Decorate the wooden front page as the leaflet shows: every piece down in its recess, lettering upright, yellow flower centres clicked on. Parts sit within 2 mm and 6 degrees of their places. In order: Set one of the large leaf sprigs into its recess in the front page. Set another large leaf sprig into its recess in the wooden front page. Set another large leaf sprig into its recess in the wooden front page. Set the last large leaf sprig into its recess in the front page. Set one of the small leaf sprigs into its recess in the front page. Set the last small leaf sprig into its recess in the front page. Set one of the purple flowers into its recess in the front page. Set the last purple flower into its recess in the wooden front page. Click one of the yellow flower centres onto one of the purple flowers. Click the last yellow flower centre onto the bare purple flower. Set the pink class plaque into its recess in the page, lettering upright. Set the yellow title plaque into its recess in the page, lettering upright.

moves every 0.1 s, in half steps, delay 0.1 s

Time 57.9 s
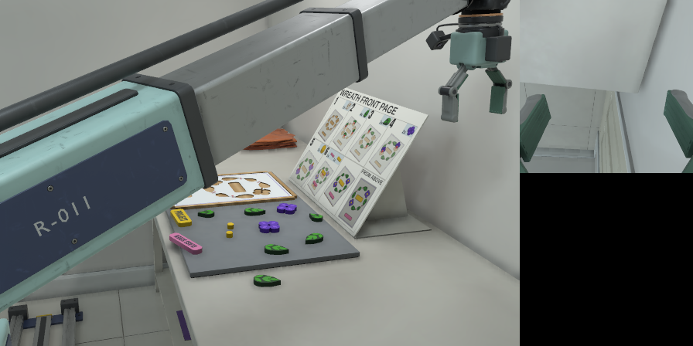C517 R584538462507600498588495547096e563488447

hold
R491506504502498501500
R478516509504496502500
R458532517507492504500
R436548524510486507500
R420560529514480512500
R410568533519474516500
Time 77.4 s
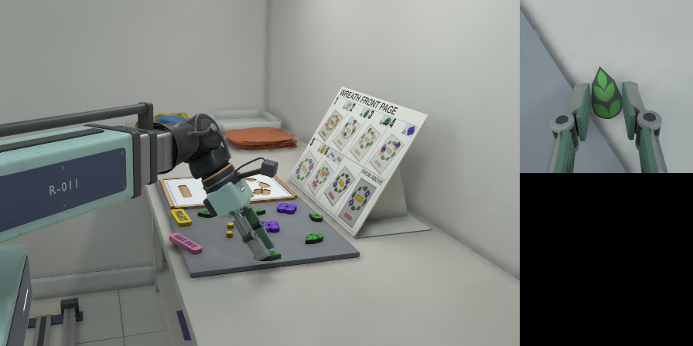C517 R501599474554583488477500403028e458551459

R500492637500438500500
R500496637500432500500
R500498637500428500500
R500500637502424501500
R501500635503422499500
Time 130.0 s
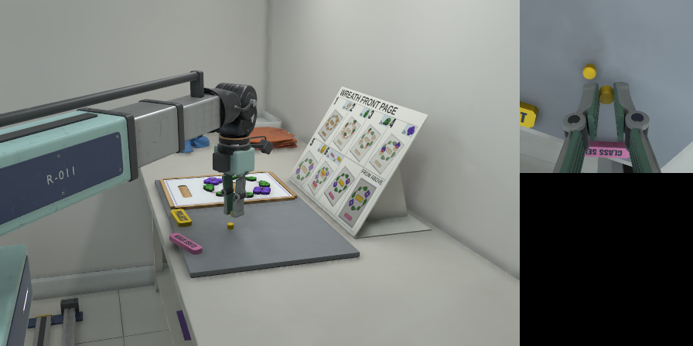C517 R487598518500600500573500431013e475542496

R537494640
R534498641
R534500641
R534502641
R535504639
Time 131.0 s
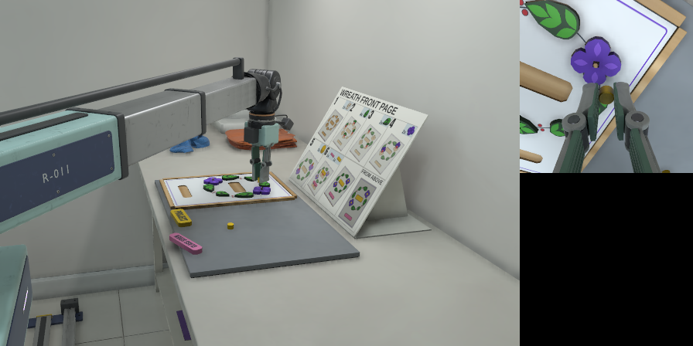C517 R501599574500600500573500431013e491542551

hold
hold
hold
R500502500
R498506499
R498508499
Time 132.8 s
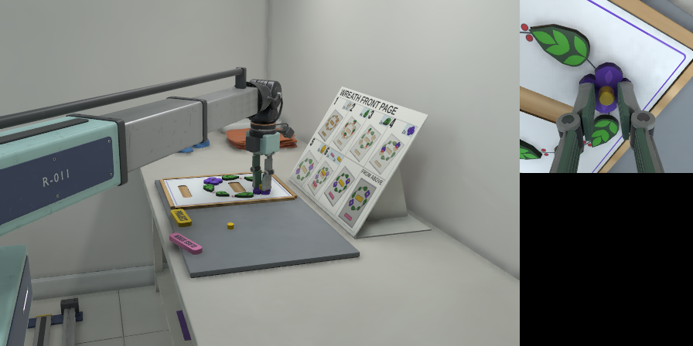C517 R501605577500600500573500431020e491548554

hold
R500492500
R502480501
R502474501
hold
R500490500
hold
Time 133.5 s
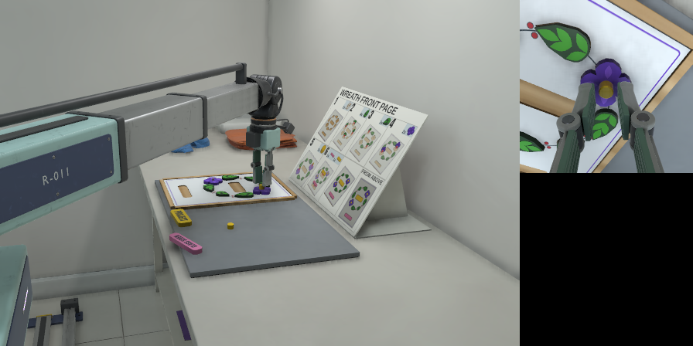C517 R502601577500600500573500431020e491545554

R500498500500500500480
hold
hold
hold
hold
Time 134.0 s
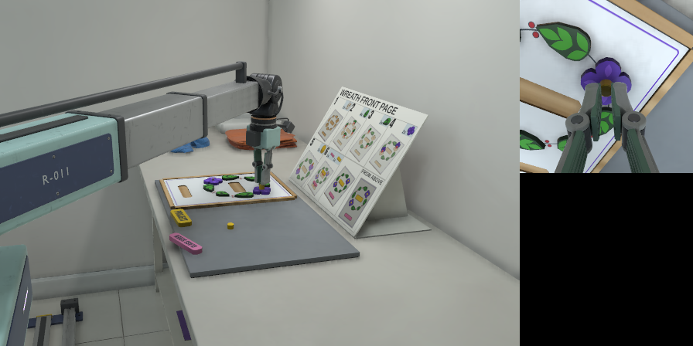C517 R502601577500600500573500431000e491545554

hold
R500502500
R500508500
R500514500
R500522500
R500526500
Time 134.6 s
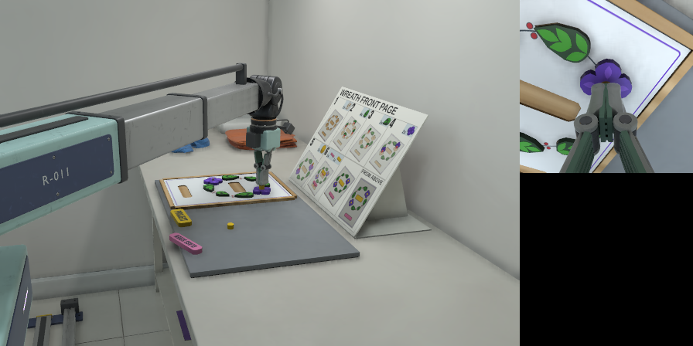C517 R502602577500600500573500431000e491545554

R500530500
R500538500
R498538499
hold
hold
R500524500
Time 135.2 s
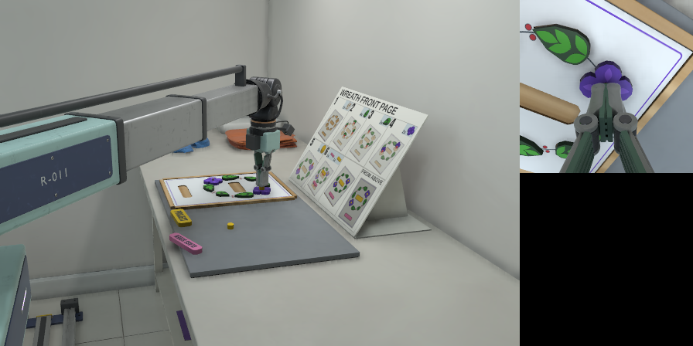C517 R502603577500600501573501431000e491547554

R498510499
R497492496
R496474487
R485462454
R475458420
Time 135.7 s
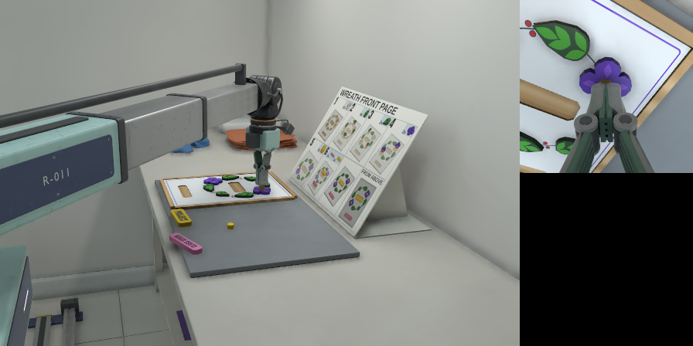C517 R501601576500600500573500431000e491545553

R467472389
R461484373500500500524
R459494365
R459498365
R459502365
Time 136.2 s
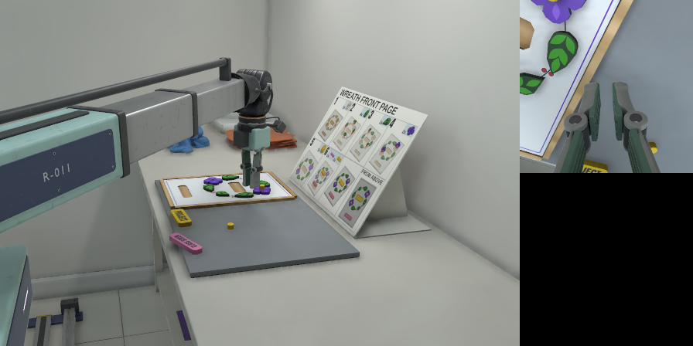C517 R494596552500600501573500431022e484540532

R459504367
R462512371
R464520381
R472530410
R481534441
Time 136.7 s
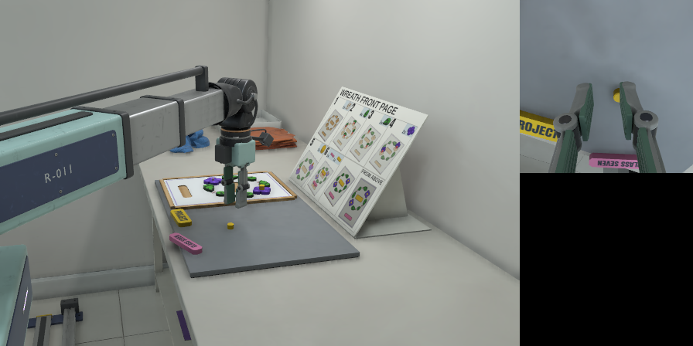C517 R486598525500600501573501431024e475542505

R492526471
R496514489
R499504497
hold
hold
hold
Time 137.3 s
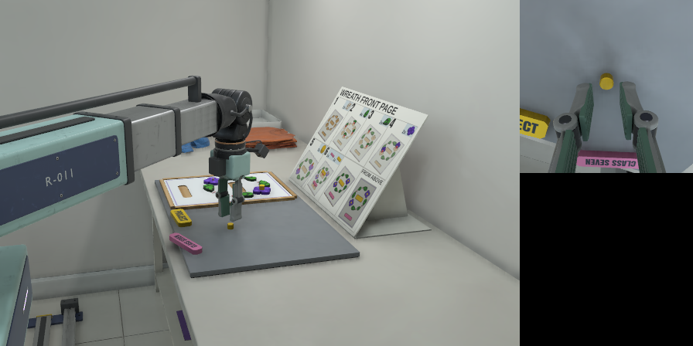C517 R484602520500600500573500431024e473546497

R502512501
R502524501
R502532501
R502528501
R500518500
R500510500
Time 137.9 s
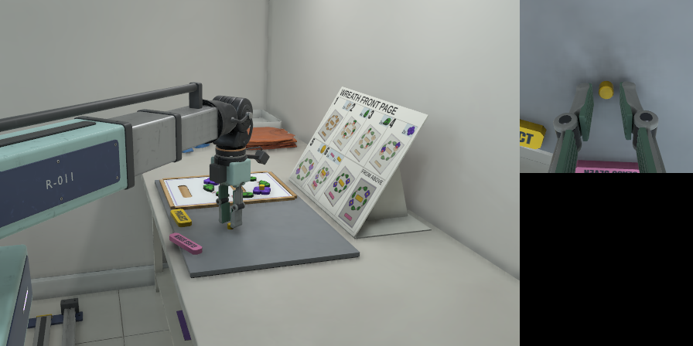C517 R484607520500600500573500431024e473549497

R500504500
hold
R500500500500500500487
hold
hold
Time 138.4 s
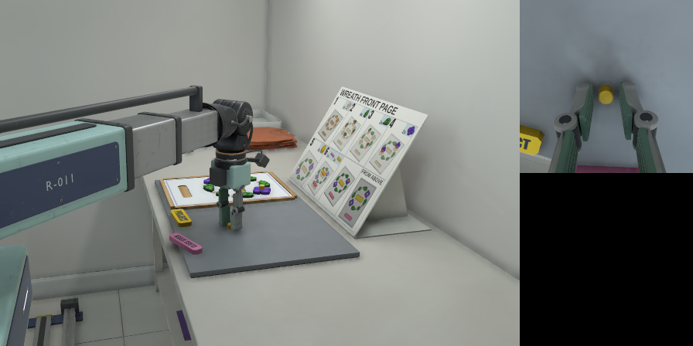C517 R484608520500600500573500431024e473550497

hold
hold
hold
R499482502
R498464508
R494446533
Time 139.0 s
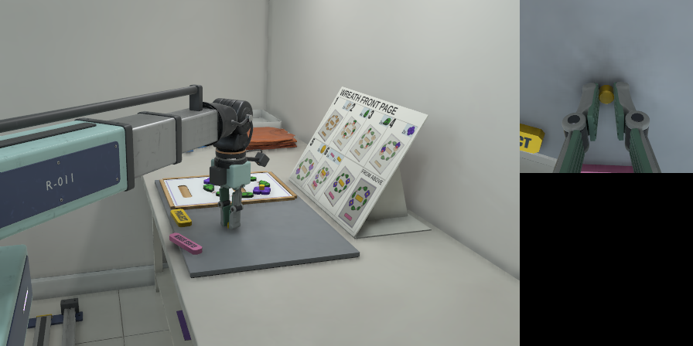C517 R484607520500600500573500431013e473550497

R488442563
R481452596
R474466617
R473484628
R471494633
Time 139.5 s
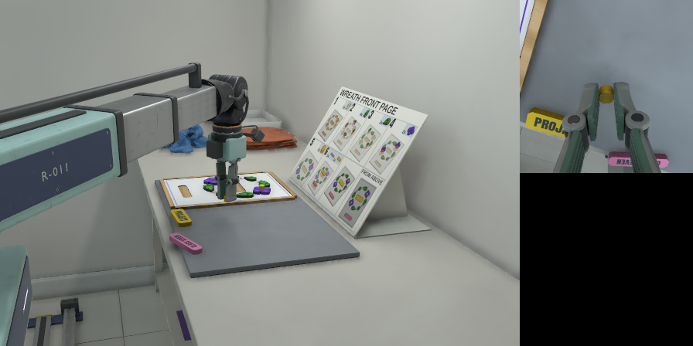C517 R481597536500600500573500431013e471541510

R473498632
R472500631
R473500632
R471502633
R473502634
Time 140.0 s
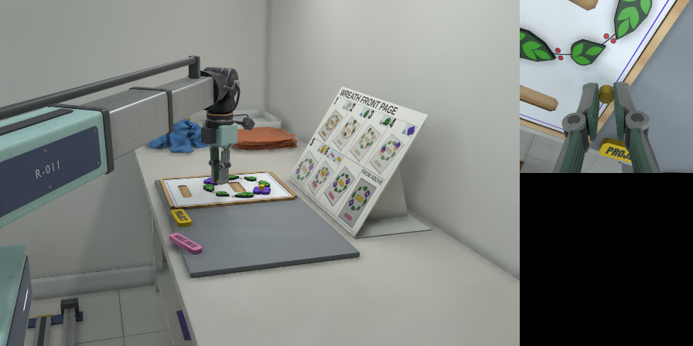C517 R475596564500600500573500431013e467540538

R472506631
R475510624
R476518613
R484528581
R489534548
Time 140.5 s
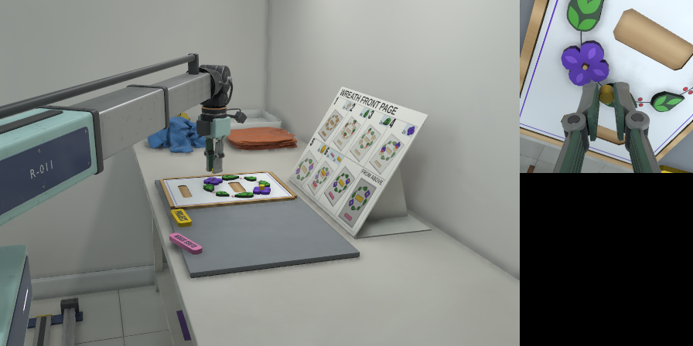C517 R470598590500600500573500431013e463541564

R495528520
R497514505
hold
hold
hold
R500502500
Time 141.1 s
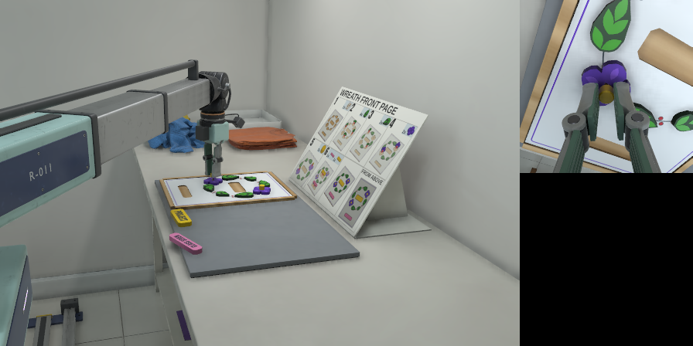C517 R469602594500600500573500431013e462546570

R501504498
R501508498
R500510500
R500510500
R500508500
R500506500
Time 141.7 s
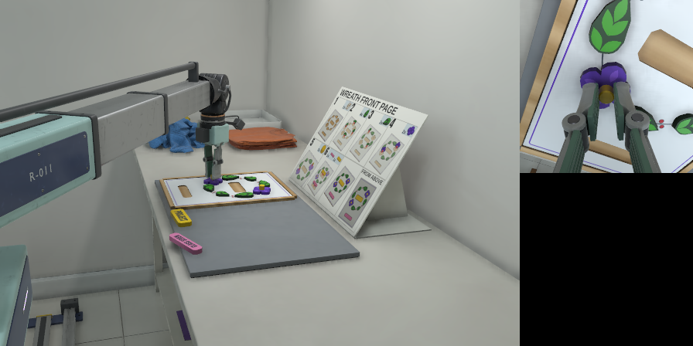C517 R469604594500600500573500431013e462547570

hold
hold
hold
R500502500500500500507
hold
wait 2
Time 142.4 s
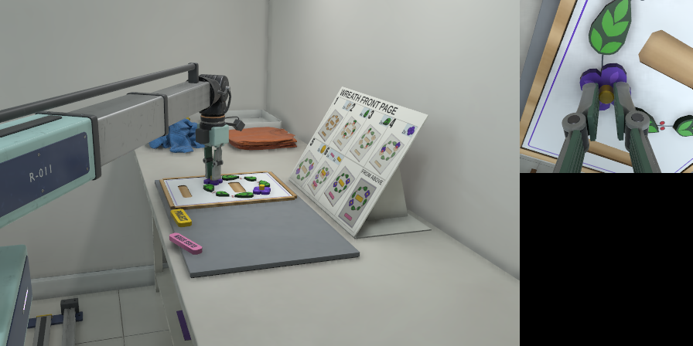C517 R469604594500600500573500431017e462547570

R500498500
R500486500
R502476501
R502476501
hold
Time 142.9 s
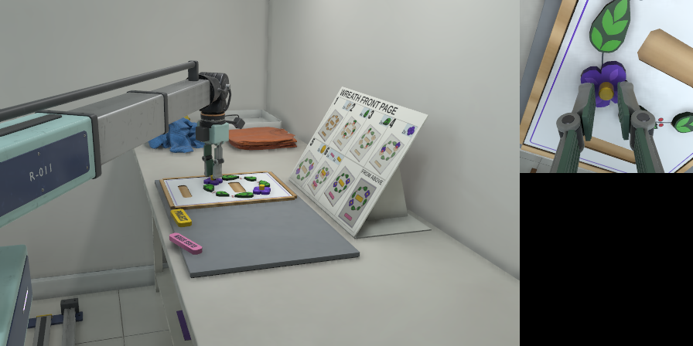C517 R469602594500600500573500431020e462546570

hold
hold
R500500500498500499480
hold
hold
hold
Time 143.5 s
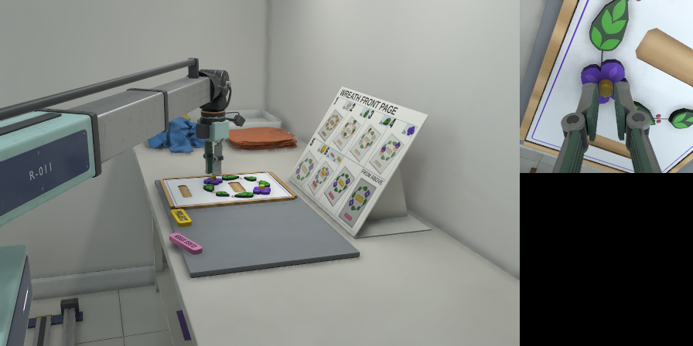C517 R469601594500600500573500431005e462545570

R500502500
R500510500
R500518500
R500526500
R500528500
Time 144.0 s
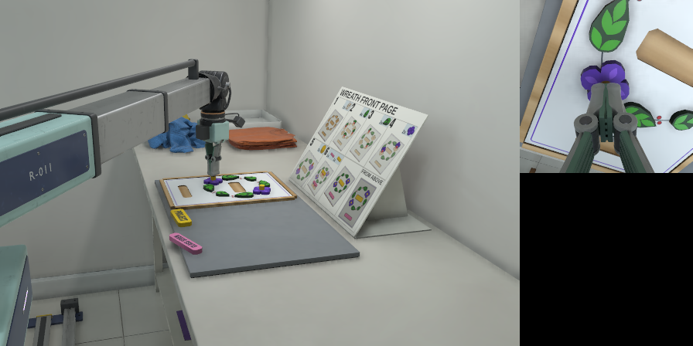C517 R469602594500600499573499431000e462546570

R500536500
R500540500
hold
hold
R500524500
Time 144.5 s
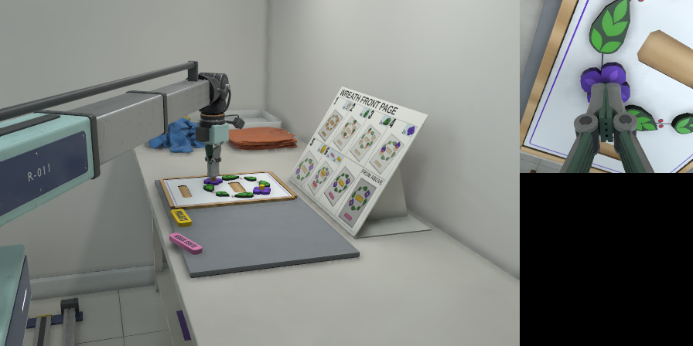C517 R469603594500600501573500431000e462547571

R500510500
R500492496500502500500
R497476487501506498500
R494464454504518496500
R490458419506530492500
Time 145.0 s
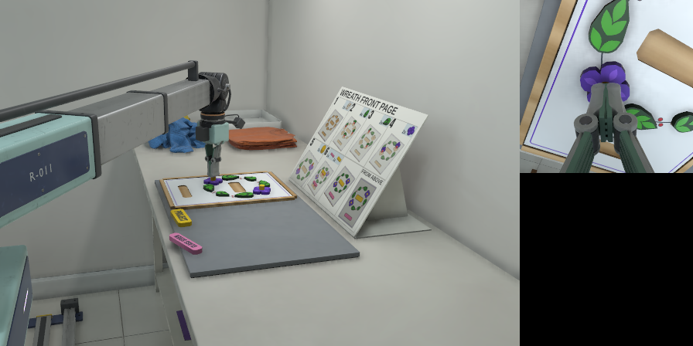C517 R469602594500600500572500431000e462545569

R486470385511546488500
R485482369511558483532
R483494361513568479500
R483498361510574476500
R482500363509578473500
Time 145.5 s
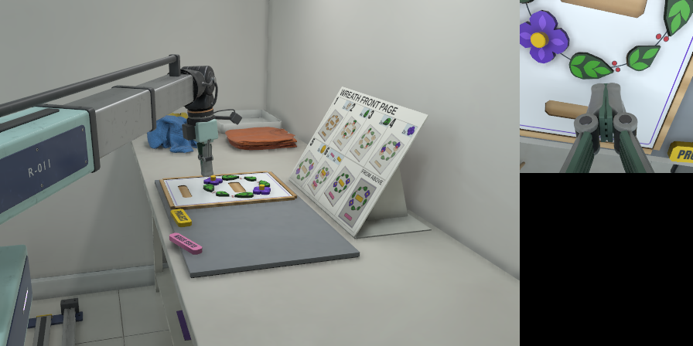C517 R466596572511599505546500411000e454541545

R483500366506580471500
R482502368502582470500
R484502368497584470500
R484502368495584470500
R484502368491582473500
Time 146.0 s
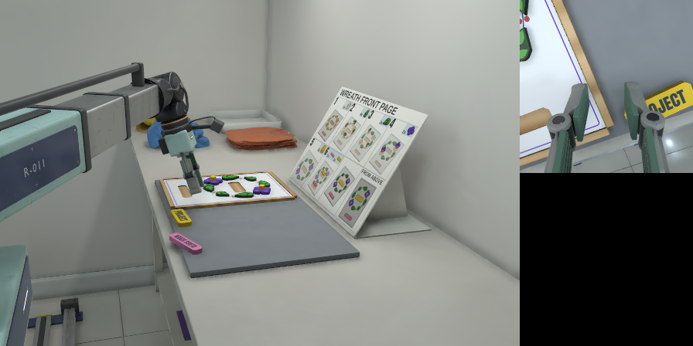C517 R462596543532595496489500401032e439543521

R485502367488578474500
R485504369487572478500
R485508374488564480500
R488514382488554485500
R491522408489540490500
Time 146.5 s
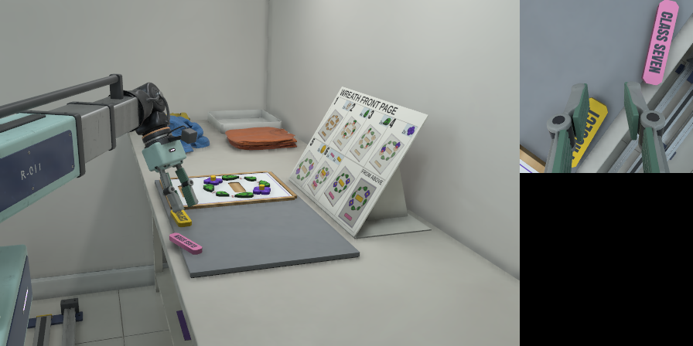C517 R459597516539587470439500421032e432548509

R494524436492526494500
R497520467
R498512486498506499500
hold
hold
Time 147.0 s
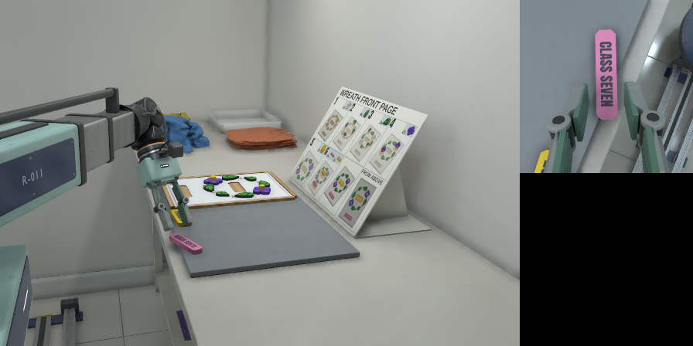C517 R458601502537583458425500434032e432553502

hold
hold
R516512481
R531524466
R532530463
R522526473
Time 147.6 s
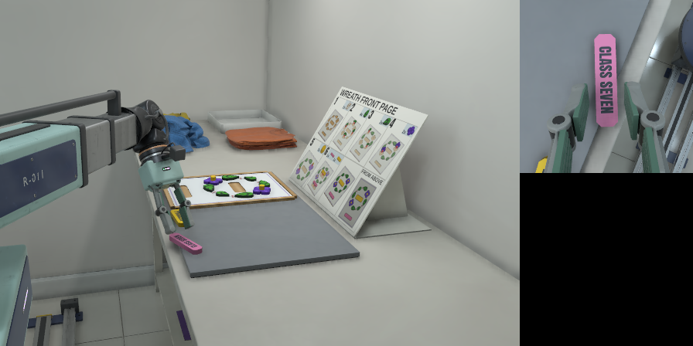C517 R460603500536583458424500434032e434554500

R510518489
hold
R503504499500502500500
R500502500
R500500500500502500487
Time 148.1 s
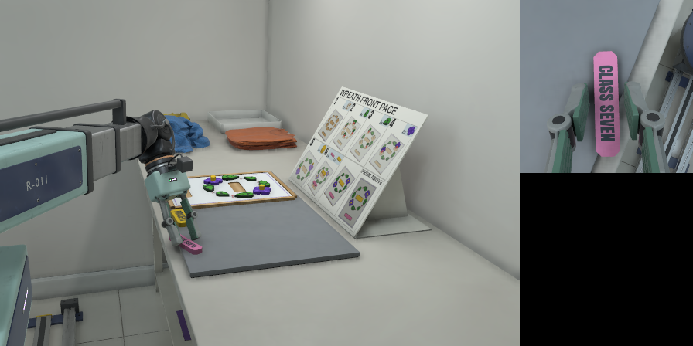C517 R463606497536583458424500435032e436557497

R500500500500500500500
hold
hold
hold
hold
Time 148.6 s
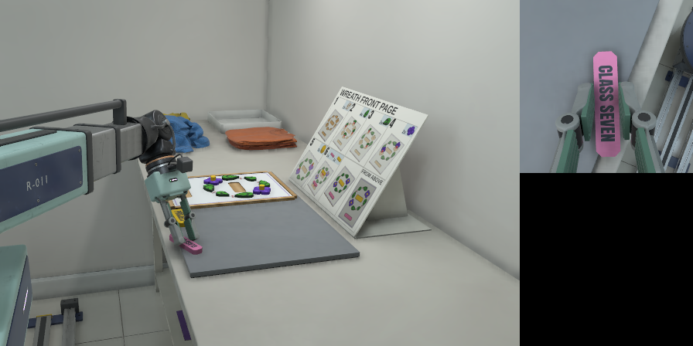C517 R463607497536583458424500435021e437557497

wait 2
R499482502500498500500
R498464508500490500500
R492450534500470500500
R486452563500448500500
R482464585500430500500
R483476592500420500500
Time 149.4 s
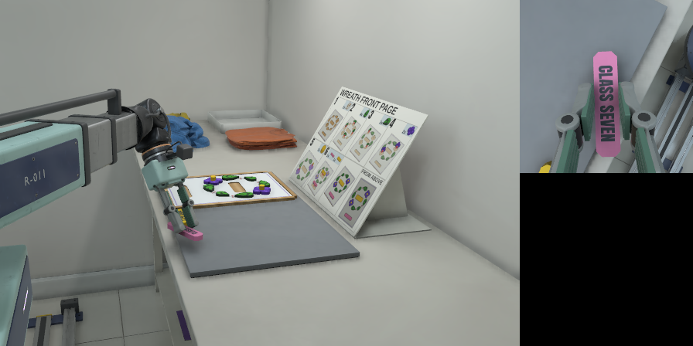C517 R462600501541583463434500425021e433552498

R483488588500414500500
R484494584500412500500
R485498578500412500500
R487498574501412498500
R489500571503412499500
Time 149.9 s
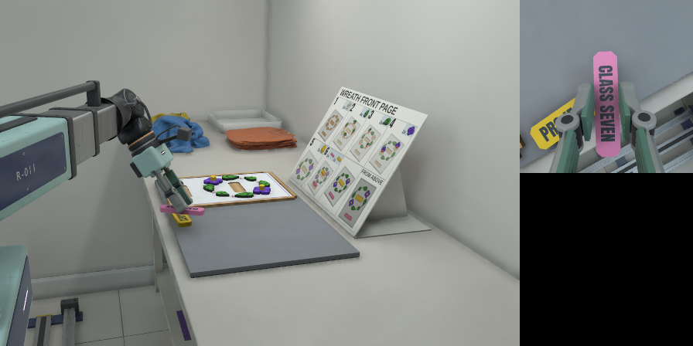C517 R458597520555583493488499401021e424549499

R490500569502412501500
R490500569500412500500
R492500570500412500500
R492500570500412500500
R492500570502412501500
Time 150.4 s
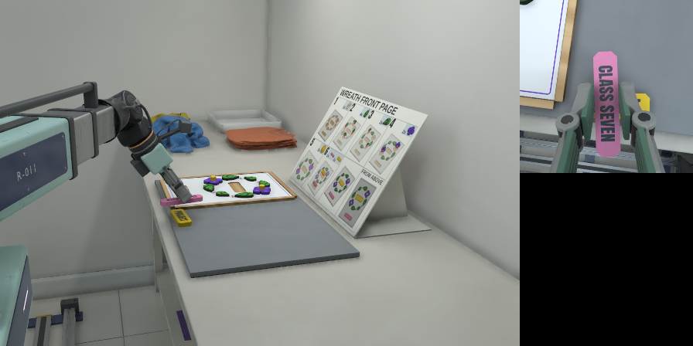C517 R456597535548583527550499413021e425549494

R492500572502412501500
R494498573502412501500
R494500578500412500500
R494500582501412498500
R491502589501412498500
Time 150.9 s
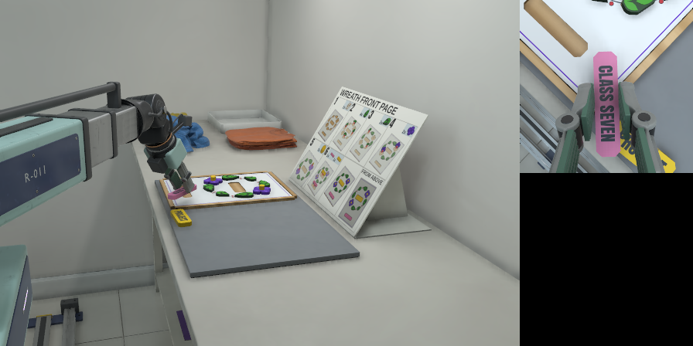C517 R455597550522583550591500460021e436549497

R491506597502414501500
R491514603502420501500
R489524602502430501500
R491534576500452500500
R494538544500474500500
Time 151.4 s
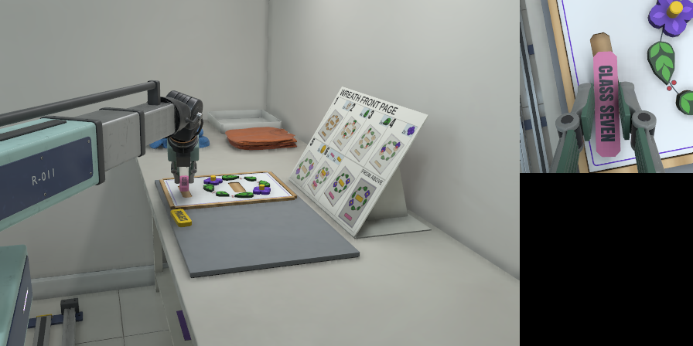C517 R453599570490583555598500518021e451551515

R498530517
hold
hold
hold
R500504500
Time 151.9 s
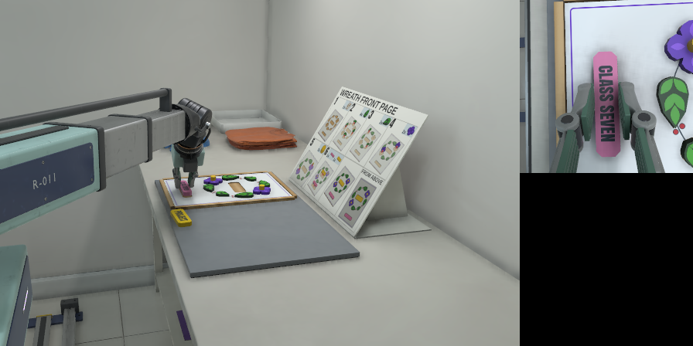C517 R452604576484583553596500529021e454556522

R500508500
R500512500
R500512500
R500510500
hold
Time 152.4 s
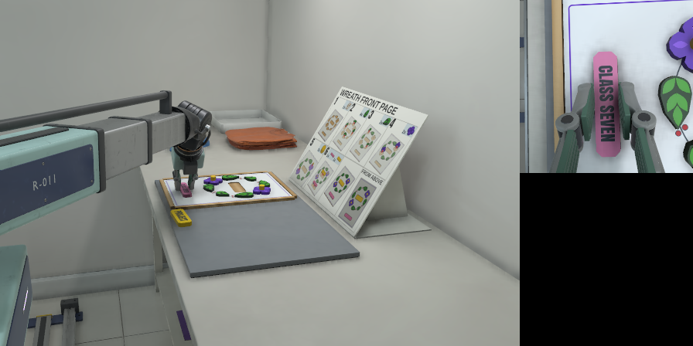C517 R452606576484583553596500529021e454557522

hold
R500504500500500500505
hold
hold
hold
R500492500
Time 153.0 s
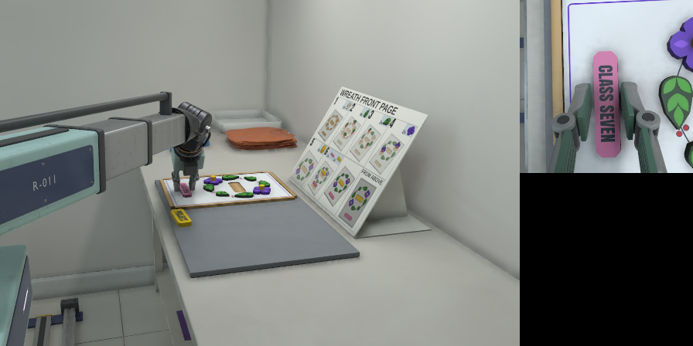C517 R452606576484583554596500529027e454557521

R501476498
R503460481
R506452452500498500500
R510456418500496500500
R513468395500494500500
